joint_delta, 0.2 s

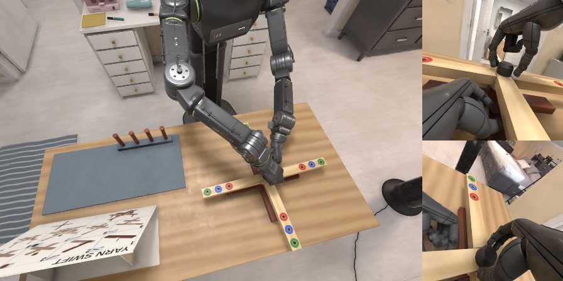R joints 81 26 -93 53 96 -44 -14, 691 -150 93, -2 -2 -100, 80 60 -2, 37, tips 13 15 105, 19 64 106, 5 64 105, -9 34 52, -18 33 48. L joints 41 -1 -45 55 50 -27 41, 632 -122 30, 1 -82 -57, -100 -1 0, 4, tips 14 -27 105, 13 -51 106, 5 -37 62, -8 -34 55, -18 -33 50. Torso joints 738. Base. Camera 798 -442 767, -43 23 -88, 45 89 1

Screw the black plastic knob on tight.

R466423614298642366091500t500500500i500500500m500500500r500500502l501500500 L500498498493502504495503t494503501i500500500m500500500r500500501l500500500 B500500500
